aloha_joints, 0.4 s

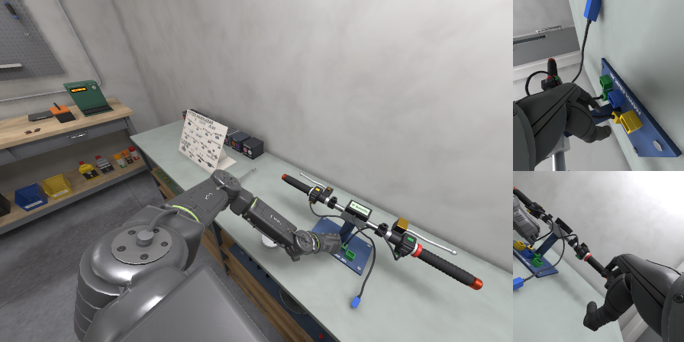R joints 5 76 -62 135 -57 -50 110, 390 -212 159, 62 17 -77, 74 19 64, 31, tips 12 9 91, 13 69 91, 5 36 62, -8 34 55, -18 32 50. L joints 60 37 -106 97 -27 -39 34, 555 85 70, 83 20 -52, -22 97 3, 16, tips 12 -19 104, 13 -60 105, 6 -37 62, -8 -34 56, -18 -33 50. Torso joints 870. Base. Head 43 40. Camera 115 58 690, 56 53 -64, 69 -73 0
[1.040, 0.646, -1.856, 1.686, -0.465, -0.677, 0.599, 0.20, 0.012, -0.019, 0.104, 0.013, -0.060, 0.105, 0.006, -0.037, 0.062, -0.008, -0.034, 0.056, -0.018, -0.033, 0.050, 0.087, 1.319, -1.081, 2.361, -0.992, -0.871, 1.912, 0.39, 0.012, 0.009, 0.091, 0.013, 0.069, 0.091, 0.005, 0.036, 0.062, -0.008, 0.034, 0.055, -0.018, 0.032, 0.050, 0.870, 0.000, 0.000, 0.000, 0.758, 0.695]

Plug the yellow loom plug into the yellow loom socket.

[0.994, 0.658, -1.842, 1.594, -0.831, -0.501, 0.619, 0.20, 0.013, -0.020, 0.104, 0.013, -0.060, 0.105, 0.006, -0.037, 0.062, -0.008, -0.034, 0.055, -0.018, -0.033, 0.050, 0.087, 1.319, -1.081, 2.360, -0.992, -0.871, 1.913, 0.39, 0.013, 0.009, 0.091, 0.013, 0.070, 0.091, 0.005, 0.036, 0.062, -0.008, 0.034, 0.055, -0.018, 0.032, 0.049, 0.870, 0.000, 0.000, 0.000, 0.758, 0.695]
